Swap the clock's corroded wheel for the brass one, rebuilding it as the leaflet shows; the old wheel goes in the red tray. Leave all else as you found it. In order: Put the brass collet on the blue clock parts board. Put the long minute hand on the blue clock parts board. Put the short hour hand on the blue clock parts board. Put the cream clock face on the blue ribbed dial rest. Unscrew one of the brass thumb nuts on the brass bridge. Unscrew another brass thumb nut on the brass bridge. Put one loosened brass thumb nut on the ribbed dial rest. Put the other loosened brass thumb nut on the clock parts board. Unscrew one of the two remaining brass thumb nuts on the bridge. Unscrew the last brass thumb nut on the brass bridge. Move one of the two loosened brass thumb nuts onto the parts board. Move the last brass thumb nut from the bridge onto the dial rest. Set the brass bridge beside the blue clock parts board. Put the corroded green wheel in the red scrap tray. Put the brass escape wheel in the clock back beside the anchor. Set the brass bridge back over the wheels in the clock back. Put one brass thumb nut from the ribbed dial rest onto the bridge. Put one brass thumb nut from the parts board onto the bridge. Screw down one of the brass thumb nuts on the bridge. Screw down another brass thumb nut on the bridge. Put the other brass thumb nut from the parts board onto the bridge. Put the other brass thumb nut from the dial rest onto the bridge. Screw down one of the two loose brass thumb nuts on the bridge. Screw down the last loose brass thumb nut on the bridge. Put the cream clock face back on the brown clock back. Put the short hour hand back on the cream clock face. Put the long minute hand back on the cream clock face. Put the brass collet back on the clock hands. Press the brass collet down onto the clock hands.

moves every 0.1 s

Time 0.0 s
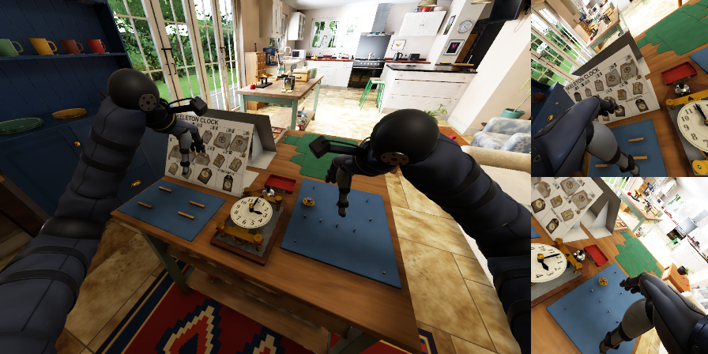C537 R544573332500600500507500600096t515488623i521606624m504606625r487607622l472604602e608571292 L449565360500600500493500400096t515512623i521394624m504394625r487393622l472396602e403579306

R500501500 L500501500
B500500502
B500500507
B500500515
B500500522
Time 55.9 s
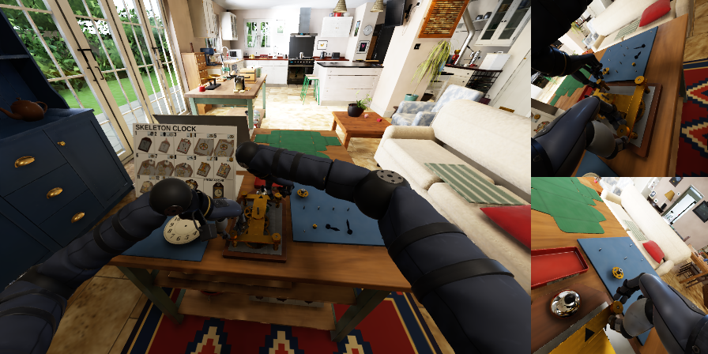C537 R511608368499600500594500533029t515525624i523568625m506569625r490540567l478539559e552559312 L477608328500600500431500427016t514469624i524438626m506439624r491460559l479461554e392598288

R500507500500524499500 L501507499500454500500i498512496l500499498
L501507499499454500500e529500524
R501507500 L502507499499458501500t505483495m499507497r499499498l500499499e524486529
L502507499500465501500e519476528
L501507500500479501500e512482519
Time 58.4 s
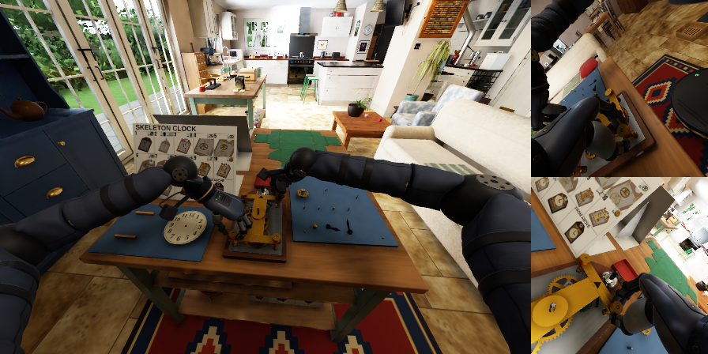C537 R512608367500600499465501594016t516532624i523563626m506563625r490540559l479539553e592557304 L477608328500600500401500512029t515475624i524431626m506431625r490459564l479461560e388576295

R501507500500458501500e508508497 L501507500500542500500
R501507500500460501500i499491497r500501499l500501499 L500506500500541500500m501500500r500501501
R501507500500460501500 L500507499500541501500
R501506500500458501500e483524506 L501507500500541501500e532495522
R501506500500457500500r499501499l500501499e474522510 L501507500500542501500e530487520
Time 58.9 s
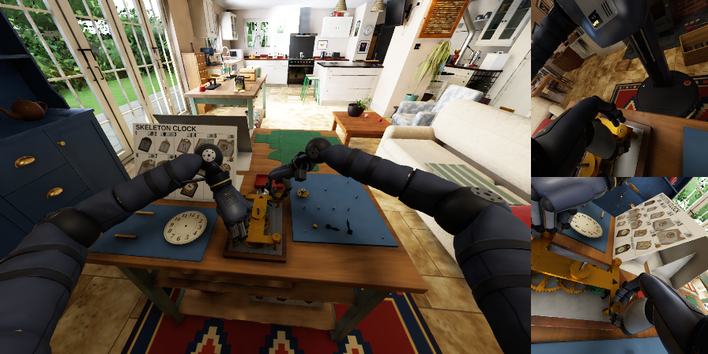C537 R512608367500600500407500536016t516532624i524562625m506563625r490541557l478541551e590565304 L477608328501600500444501583029t515475624i524431626m507431625r490460566l479461560e404577307

R501507500500456500500e465512512 L500507500501543501500e528474520
R501507500500455500500e456502514 L500507499501544500500e527465518
R500506499500466501500e463497511 L500506500500533500500e520470512
R500506499500484500500 L500507500500515500500e509486505
hold
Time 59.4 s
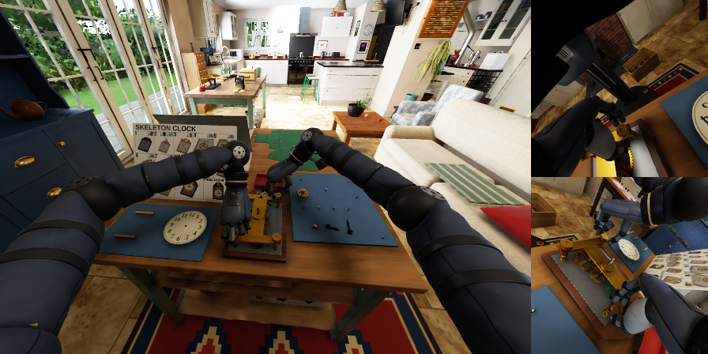C537 R512608367499600499403499475016t515531624i524562625m506563625r490542556l478541551e574567310 L477608328501600500501500600029t515475624i524431626m507431625r490460566l479461560e414564314

hold
Ri499493498r500501500 Lt500499500i500502500
Rt500507498i500497499m500496498 Lt500495500i500506500m500504501
R501507500500501500500t500499500i500501500m500501500r500499500 L501507499500499501500i500506499e501493501
R501507500500504500500t500498500i500502500m500502500r500499500 L501507499500496501500t500495500i500506500m500505500e497490499
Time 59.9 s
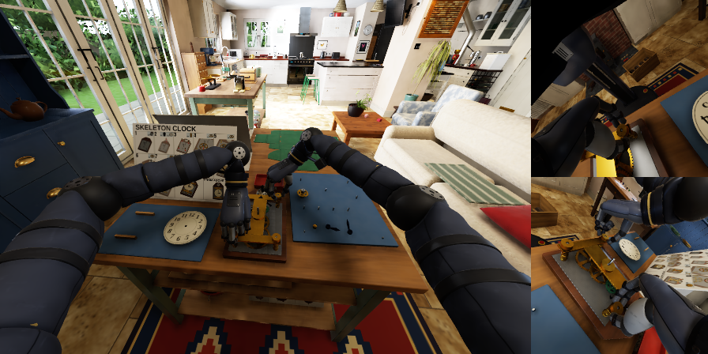C537 R512608368500600499403500475018t515530624i524562625m506564625r490542556l478541551e573567310 L477608328500600500501500600021t515471624i524435626m507434626r490460566l479461560e414563314

R500506500500507500500t500497500i500503500m500503500 L501506500500493500500t500496500i500501500m500506500e495493498
R500507500501516500500t500497500i500504500m500503500 L500507500500485500500t500497499i499502499m500502499e488496495
R500508499500526500500 L500508500500475500500t501492498i498506498m499503498r500499498l500500498e480500491
R501508499500535500500t500498500i500503500m500502500r500500503l501498502 L500507500500465500500t502488496i498508497m499504497r500500497
R500507500500541500500r500499504l501498505 L500506499500459500500t503487496m500505498r500500497l501500497
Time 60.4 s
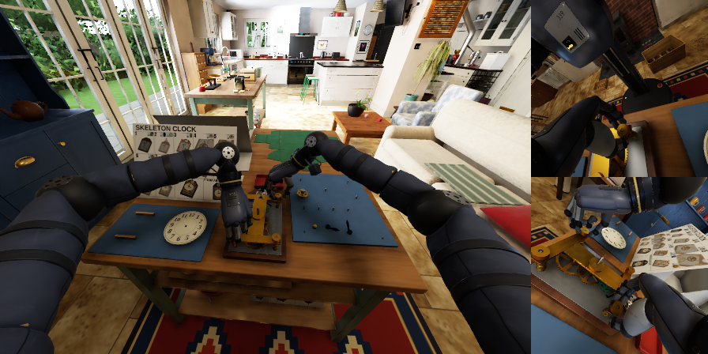C537 R512608368500600500401500512026t515527624i524567625m506568625r490542557l478541551e585567306 L477608328499600500465500594016t514469624i524436625m506438624r490460564l479461558e407562311

R499507499500544500500t500498500r500498504l500499504 L499506499500457499500t503489497i499507498m500504499r500500497
R499506499500543501500i500501500r500499506l500499503 L499506499500458499500t503488496i499507498r500500497l501499497
R499506499500542501500l500500502 L499506499500458499500t503486496i499508498r500500497
R500507499500542500500 L500507499501458500500t504485495i499509497m500505498r500500497l500500498
R500507499500544500500r500500502l501500502 L500506499501457500500t504484495r500500497l500500498
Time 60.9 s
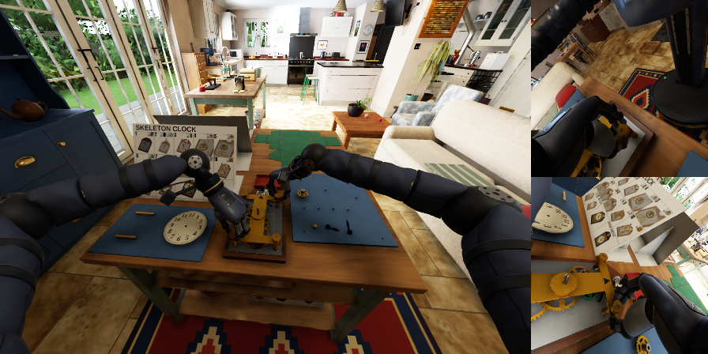C537 R512608367500600499438500578029t515525624i524569625m506569625r490540564l478539557e594561303 L477608328499600500409499542016t514469624i524437625m506438625r490460560l479460554e390563299

R499506499500545500500 L500506498500457500500t504483495i498510497m500507498l500500498e475489477
R499507500500544500500l500500502 L500506498500457499500i498510497m500506498r499499498l500499498
R500506501500543500500l500500502 L501506498501458499500
R500507500500542500500 L501506498501459500500
R500507500500541499500 L501507499500460500500t505482494r500499499l500499499e496489495
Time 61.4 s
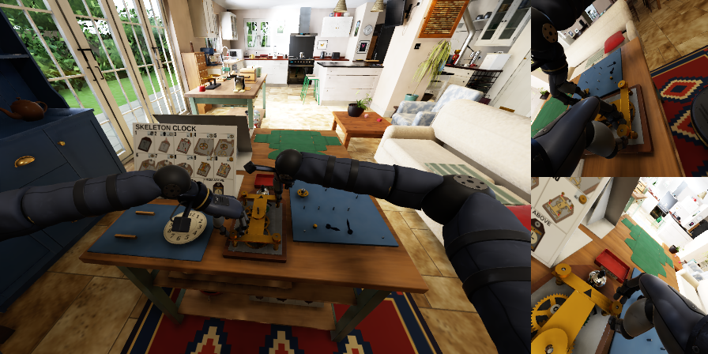C537 R512607367499600500512500599029t515525624i524569625m506569625r490540566l479539559e583559308 L477608328500600500406500465015t513469624i524438625m506439625r490459557l479460552e381558290

R500508500499540499500 L501507499500461500500e501492501
R500507499499540499500 L501506498501462500500e505495506
R500508499499543499500 L502507499501458501500r500498499
R500508499499547500500e453500506 L502507499500454501500
R500508499499549500500e450491503 L502506499500452500500
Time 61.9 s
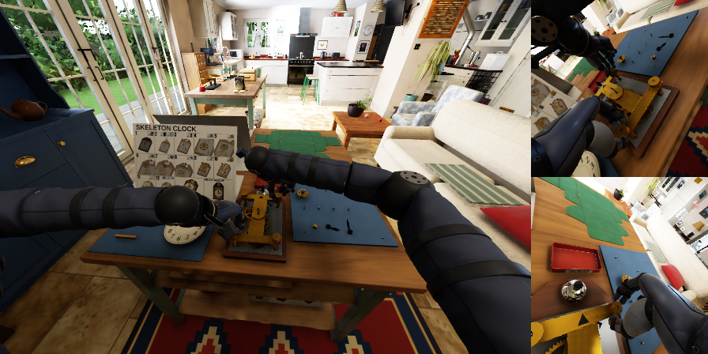C537 R512608368499600500579501562029t515525624i524569625m506569625r490540566l479539560e563559312 L477608327500600499456499410015t513468624i524437625m506438625r490457556l478459551e385556295

R500507500499548499500e449496500 L502506499501453500500
R500506499499539499500e458501497 L502506500501461501500
R500507498499521500500e478503498 L503506500501478502500
R502507499500507500500
hold
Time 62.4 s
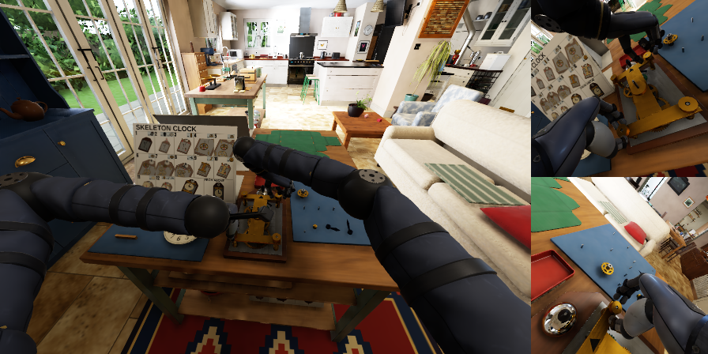C537 R512608367500600500599500511029t515525624i524569625m506569625r490540566l479539560e547558311 L477608327500600500509500400015t513468624i524437625m506438625r490457556l478459551e398556306

Lt507482495i498510497
R500507500500499500500t500505500i500495500m501495500 Lt504489497i499506498m500504498
Rt500508500 L502506500500501500500t501498500i500501500m500501500
R501507500500497500500t500503500i500495500m500495500 L502506501500503500500t500501500i500499500m500499500
R501507500500495500500t500498500i500495500m500495500 L502507500500505501500t500502500i500498500m500498500
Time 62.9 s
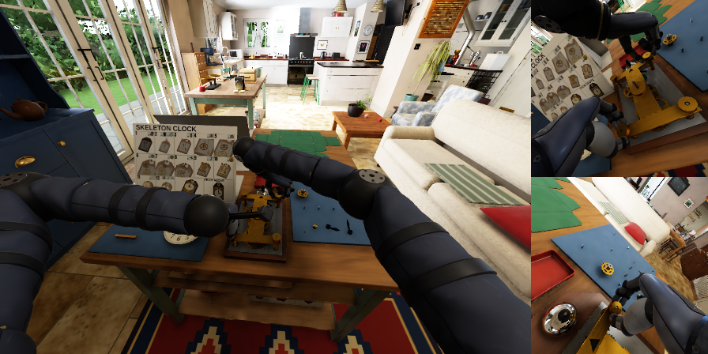C537 R512608368500600500599500513020t515529624i524564625m507564625r490540566l479539560e547558312 L477608327501600500508500400018t513470624i524436626m506437625r490457556l478459551e398556305

R501507500500491500500t501504499i499498499m500498499 L502507500500509501500t500503500i500497500m500496500
R500507500500482500500t501513497i499496499m500496498r500500498l500500498 L500507500500518500500t501504500i500496500m500495500r500501501l500501501
R499507500501470500500t501520494i499494498m499495497r500500497l501500497e529486501 L499507500500530500500t502504500m500496500r500501502l501502503
R500507500501457500500m499494497r500500497e542479499 L499507499500543500500r500502506l501502505e467498471
R502507499500450500500i499492498m500492497r500500497l501501497e549486497 L500507500500550500500r500501504e469486469
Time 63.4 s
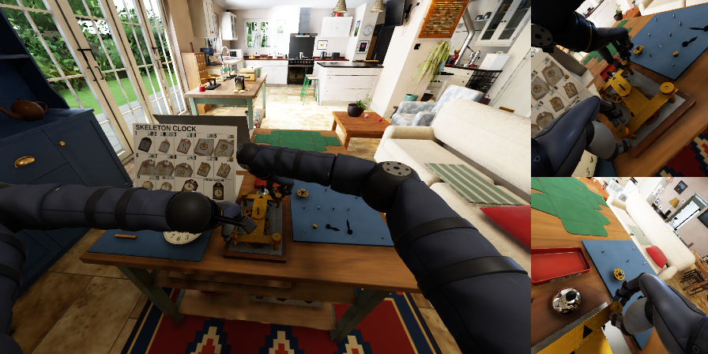C537 R512608368500600501584499555016t515531624i524562625m506563625r490540563l479539557e559554312 L477608327500600499465499406028t514475624i524432625m506431625r490458559l479461554e388556297

R502507499499453501500m500491497r500500497e546496495 L500507501501547500500r500501506e478476475
R502507500499459501500t500516495r500500497l500500498 L500507501500541499500r500501505l500500502e488475483
R501507500500462500500i498492497r500500497l500500498 L499506500500538499500r500501503e494485490
R501507499500463500500 L499506501500536499500r500500502l500500502
R501507500500463501500m500492497r500501498l500501498 L500507501500536500500
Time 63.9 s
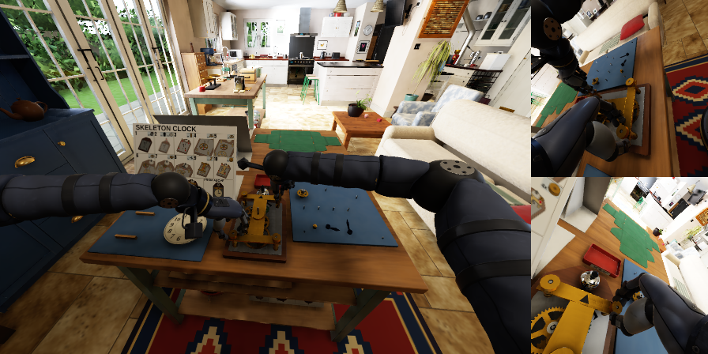C537 R512608367501600500522500598016t516531624i524563625m506563625r490540559l479540553e579552309 L477608327500600500410500457029t514475624i524432625m506431625r490460565l479461558e382547290

R501507500500463501500 L501507501500536500500t501500500l500500502
R501507499500461501500 L501507500500538500500
R501507499500459500500t499516495r500501499l500501499e524504490 L500507500500541500500
R501507500500458500500e518505492 L500508500500543500500
R501507500500458501500 L500507500500542500500
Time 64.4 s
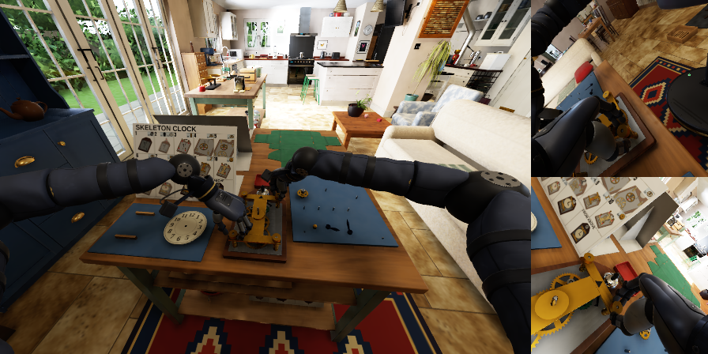C537 R512608367501600500452500588016t516532624i523563625m506563625r490541557l478541552e592555304 L477608328500600500404499527029t515475624i524432625m506431625r490460566l478461560e388553297

R501507500500460501500t498515495m500491496r499501499 L500507500500540500500
R501507500500461501500 L501507500500539500500e528503522
R501507500499460501500 L501508499500539500500e531500522
R500507500499458500500e480528508 L500507500500541500500e532500522
R500507500500456500500e469530510 L500507500500542501500e534501519
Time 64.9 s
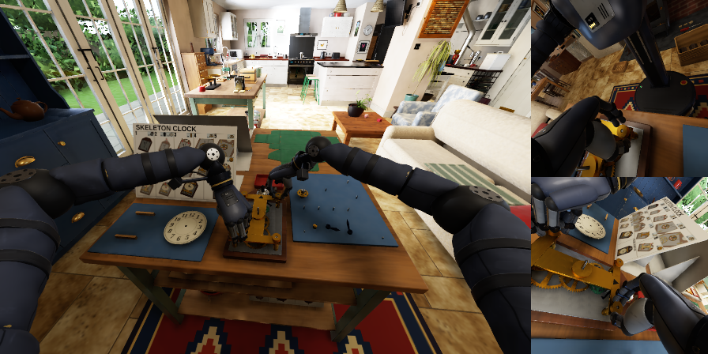C537 R512608368501600500405501531016t514532624i523563625m506564625r490542556l478542551e589565305 L477608328501600500447500585029t515475624i524432625m506431625r490460566l478461560e402555308

R501507500500456501500 L501507500500543501500e535499518
R500507500500457501500 L501508500500542501500e533499515
R500507499500471500500 L500507500500528501500e522498509
L500507500500511500500
R500506499500498499500
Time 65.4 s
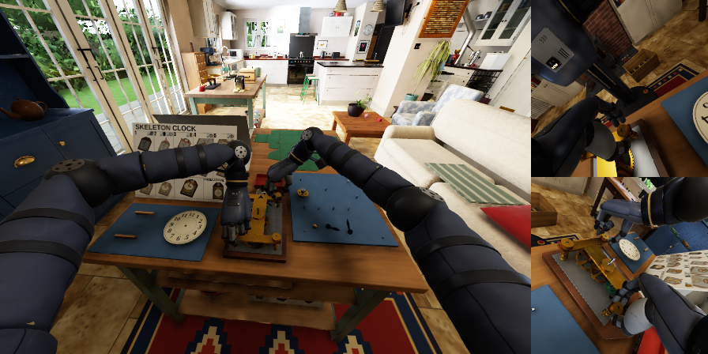C537 R512607367499600500403499474016t513531624i523562625m506563625r490542556l478542551e573568310 L477607328500600499502501600029t515475624i524432625m506431625r490460566l478461560e415554314

hold
R500507500500500500500
Rt502516495m500490496r500501499
Rt501513496i499494498m500492497 Lt500497500i500504500m500503500
Rt500505499i500498500m500497499 Lt500495500i500505500m500505500
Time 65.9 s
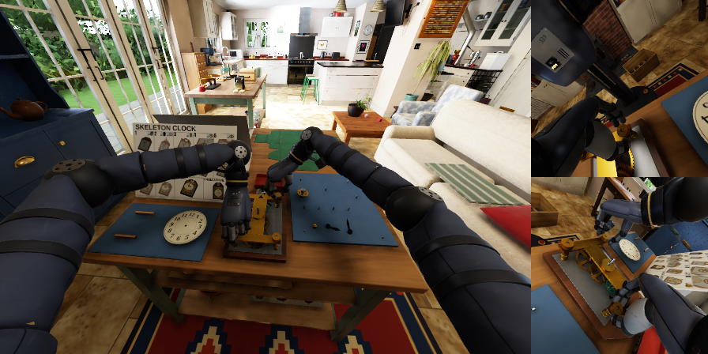C537 R512607368499600500403499474016t513531624i523562625m506564625r490543556l478542551e573568310 L477607328500600500502500600027t515475624i524433626m506432625r490460566l478461560e415554314

R500507500500501500500t500499500i500501500m500501500r500499500 L500507499501499501500i500506500m500505500
R501507500500503500500t500498500i500502500m500502500 L500507499501497501500t500496500i500503500m500505500
R501507499500506500500t500497500i500503500m500503500 L500507500500494500500t500496500i499500500m500504500
R500507500500515500500i500503500m500503500 L500507500500485499500t500495499i499504499m500502499
R500507500500525500500t500498500 L500507500500475500500t501488496i499508497m500504497r500500497l501500497
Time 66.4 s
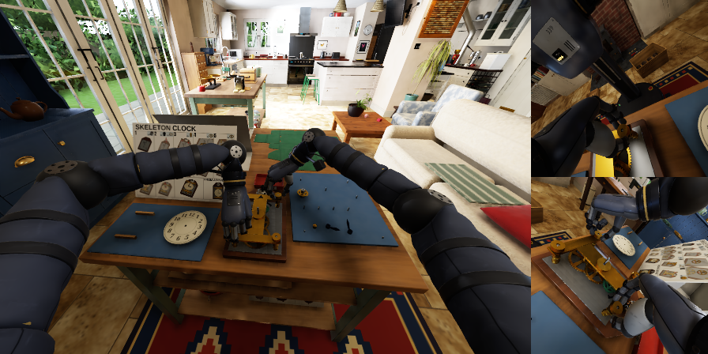C537 R512607368500600500400500490024t513528624i524566625m506568625r490542556l478542551e577568309 L477607328500600500485500599018t514470624i524436626m506437625r490460566l478461559e412555313

R500507499500535500500i500502500r500499502l500499501 L499507500500466500500t502488496m500505497e474501488
R500507499500542500500t501498500i500502500m500501500r500499506l501497503 L499507499500459500500r500500497e466498482
R500507499500545500500r500499505l501498505 L499507499501455499500t503486496i498509498m499506498r500500497l501499497e464497479
R499507499500544500500 L499506499501456499500t504484495m499507498e465498477
R499506499500542500500t501499500r500500502l500500502e511492495 L499506499500458499500r500500497l500500498e468496476
